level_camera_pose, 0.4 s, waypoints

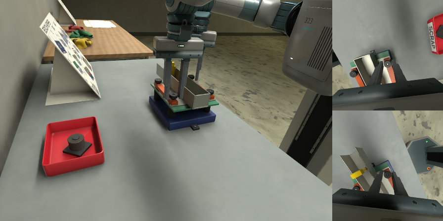R 116 263 710, 0 100 0, 98 0 -21, 33. L 42 263 538, 0 100 0, -97 0 -23, 32. Base. Camera 1175, 4 51 86, 100 -7 0
R529566428500600500598500479033 L510566384500600500403500477032 B500500500

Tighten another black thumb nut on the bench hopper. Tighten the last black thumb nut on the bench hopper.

R529566428500600499559500419014 L510565384500600500412500547013
